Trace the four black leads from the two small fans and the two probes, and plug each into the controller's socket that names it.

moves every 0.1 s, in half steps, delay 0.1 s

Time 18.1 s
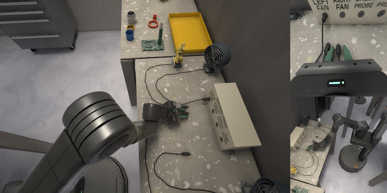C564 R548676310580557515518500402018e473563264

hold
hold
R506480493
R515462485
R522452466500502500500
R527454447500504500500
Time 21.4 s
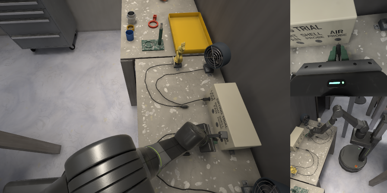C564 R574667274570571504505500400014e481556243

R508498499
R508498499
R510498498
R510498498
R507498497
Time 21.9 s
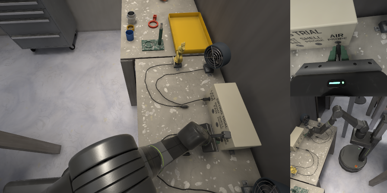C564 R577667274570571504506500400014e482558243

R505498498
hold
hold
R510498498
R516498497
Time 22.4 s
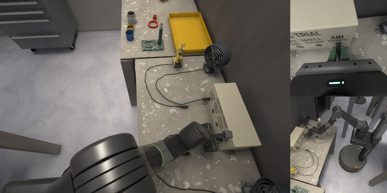C564 R578667274570572504506500400014e482558244

R519498498
R521498497
R519496498
hold
hold
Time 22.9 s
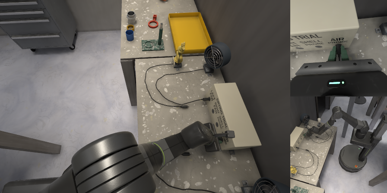C564 R579667274569572504505500400014e482560245

R510498498
R503498497
R498498496
R496498495
hold
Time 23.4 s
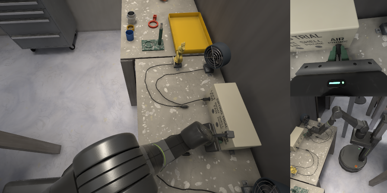C564 R579667274570572504506500400014e482559244

hold
R496498495500500500516
hold
hold
hold
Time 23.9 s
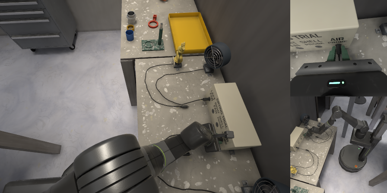C564 R579667274570571504506500400030e482559243

hold
hold
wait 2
R483480497
R466464493
R443458484500502496500
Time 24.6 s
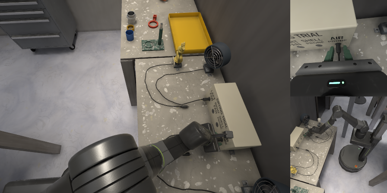C564 R577664274570571504506500400030e481557243

R427468473499504494500
R417486465500506489500
R410504461501506487500
R410516459502506484500
R417520460502508484500
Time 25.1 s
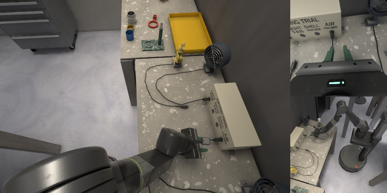C564 R556660266576565501501500400030e474545237

R431530467501506488500
R446534476499504494500
R461530482
R475522489499502498500
R486512493
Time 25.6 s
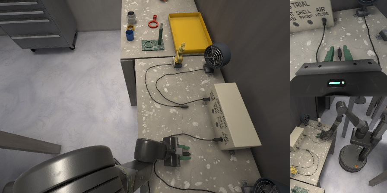C564 R541668260581558498497500400030e475546238

hold
hold
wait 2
R504514500
R509530500
R508534499
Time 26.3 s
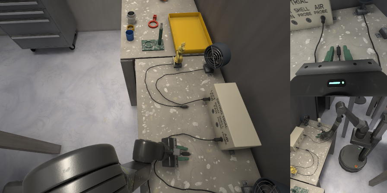C564 R541671260581558497497500400030e478550239

R504526498
R500514500
hold
hold
hold
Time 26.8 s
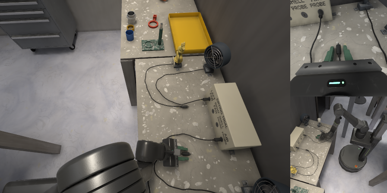C564 R542676260581558497497500400030e480554240

R499498498500500500470
hold
hold
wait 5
R503476503
R511454510
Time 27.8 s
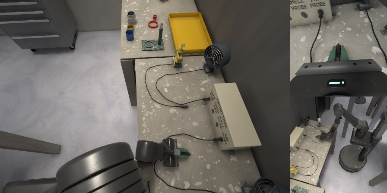C564 R542676260581558497497500400014e480554240

R519442529502498499500
R525444550
R527460571500498500500
R527478586500496500500
R528494593500494500500
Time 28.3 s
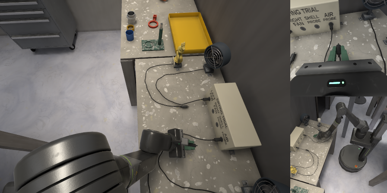C564 R548664270581558499498500400014e473547243

R526498593499494498500
R524498592499494498500
R525498592502494499500
R536502587502494499500
R546504578
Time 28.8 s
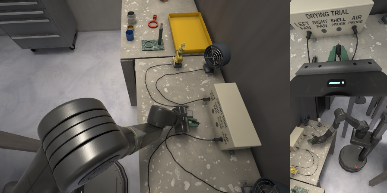C564 R556663295581558503503500400014e471555257

R553508555
R556508532
R548508514
R535506504500498500500
R517502499
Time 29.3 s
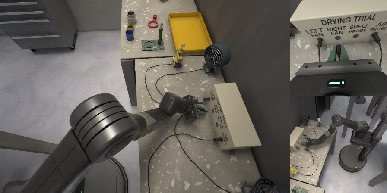C564 R570666309581558504505500400014e475568264

hold
hold
hold
hold
R505498498
R512498497
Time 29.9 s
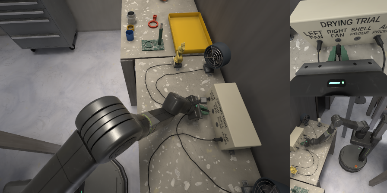C564 R572667309581558505506500400014e476569264

R512498497
R510496498
R511498500
R513498499
R516496497
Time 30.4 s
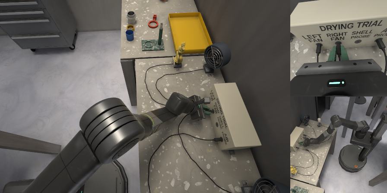C564 R575667309581558505506500400014e477570264

R519496498
R521496497
R523496498
R522496499
hold
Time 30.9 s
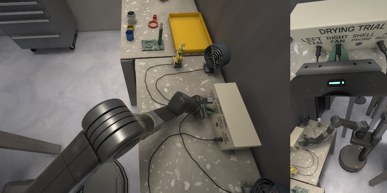C564 R577667309580559505506500400014e478572264

hold
R510496498
R505496496
R500496496
R498496495
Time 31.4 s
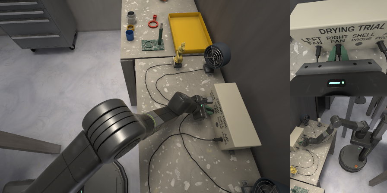C564 R577667309581559505506500400014e478572264

R498496495
hold
R498496495
hold
R498496495500502500516
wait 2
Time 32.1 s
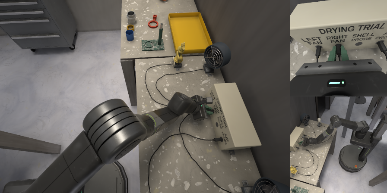C564 R577667309581559505506500400014e478571264

hold
hold
hold
R497498499
hold
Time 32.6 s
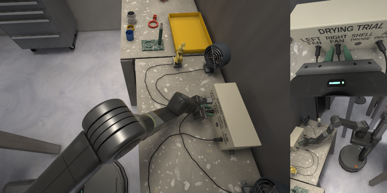C564 R577667309581559504505500400030e478571264

hold
R482480499
R463462501
R439458510501504497500
R423472519501508497500
R415494531500512500500
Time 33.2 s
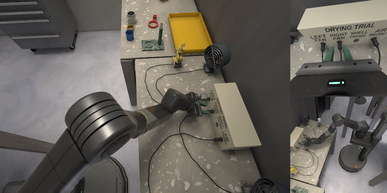C564 R568660311582558503504500400030e473564264

R417516535500512500500
R426530531499510498500
R442534522499508498500
R460530513500506500500
R475524507
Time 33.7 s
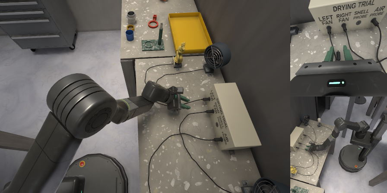C564 R548667319582557495494500400030e462565276

R487512501
hold
R497498499
hold
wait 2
R514496492
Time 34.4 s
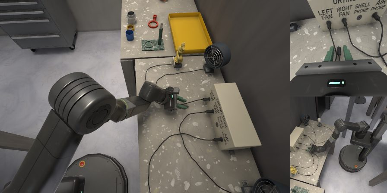C564 R547669320582557495494500400030e462566277

R530492484
R539492480
R538498483
R529514487
R517528495
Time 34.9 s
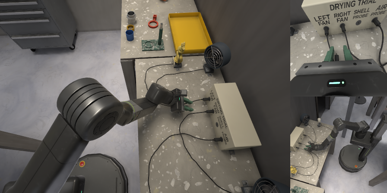C564 R555669316582557495494500400030e466567274

R504528509
R492524521
R473514518
R460508509
R462502499
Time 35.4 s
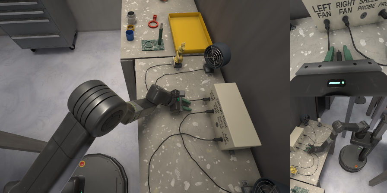C564 R553675320582557495494500400030e467573277

R471502498
R482500499
hold
hold
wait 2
R499498498500500500470
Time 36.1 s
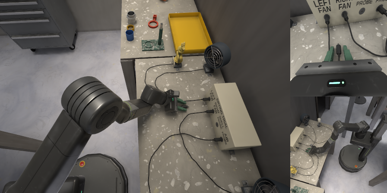C564 R548676320582557495494500400030e464572278

hold
hold
hold
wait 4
R504474494
R512452488
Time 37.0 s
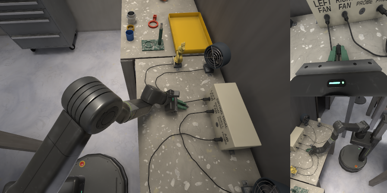C564 R549676320582557495494500400014e464572278

R522440471500498500500
R528444450500494500500
R532460429500492500500
R532482416500490500500
R538498413500488500500
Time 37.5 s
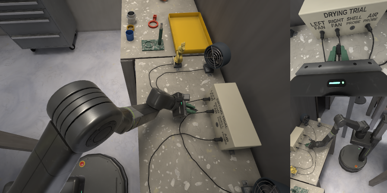C564 R557663305582557499499500400014e469559264

R542506418502490499500
R551510438502492499500
R556512464
R548512485
R532508494
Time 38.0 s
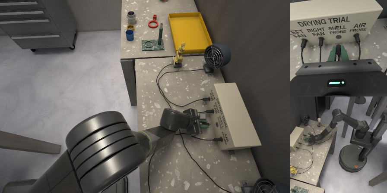C564 R570666292582557505505500400014e479561252

R516502497500500500500
hold
hold
R499498498
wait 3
R504496498
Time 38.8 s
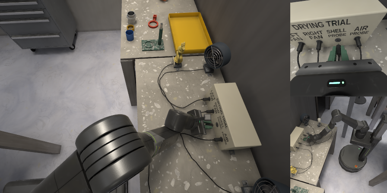C564 R573667292582557504505500400014e480563252

R510496498
R513496499
R513498499
R511498500
R513498499
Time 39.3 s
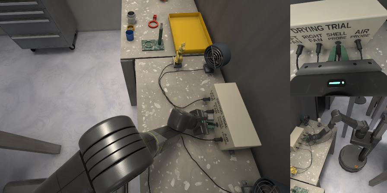C564 R576667292582557505505500400014e481564252

R514496498
R519496498
R522496499
R526496499
hold
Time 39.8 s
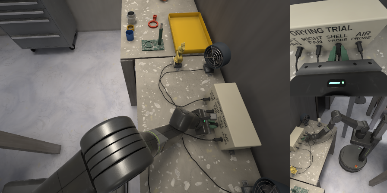C564 R578667292581558504505500400014e482566253

hold
hold
R510496498
R504498498
R498498496
R496498495
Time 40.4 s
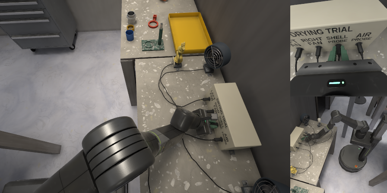C564 R578667292582558505505500400014e482565252

hold
hold
R496498495500500500516
hold
hold
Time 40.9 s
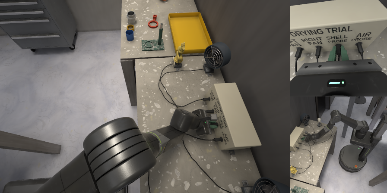C564 R578667292582557505506501400014e482565252

hold
hold
hold
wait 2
R484476498
R465454496
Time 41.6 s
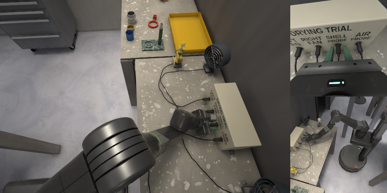C564 R578667292582557505506500400030e482565252

R443436495
R430432494
R418430493
R413434493
R420442492
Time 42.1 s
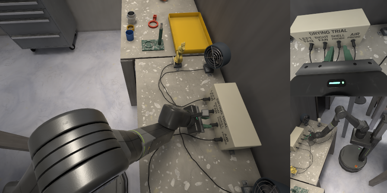C564 R563652291582557505506501400030e470548250

R430452494
R447462495
R462472497
R479486496
hold
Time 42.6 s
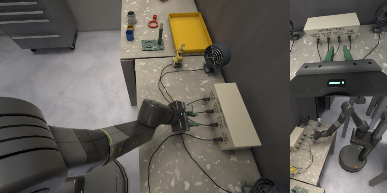C564 R546639290582557505506500400030e456535247

hold
hold
hold
hold
hold
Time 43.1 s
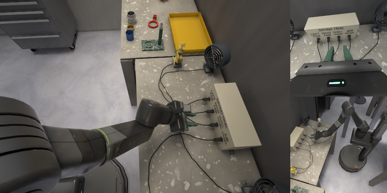C564 R546639290582557505506500400030e456535247

hold
hold
hold
hold
hold
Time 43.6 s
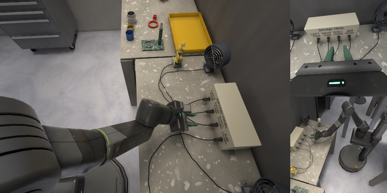C564 R546639290582557505506500400030e456535247

done
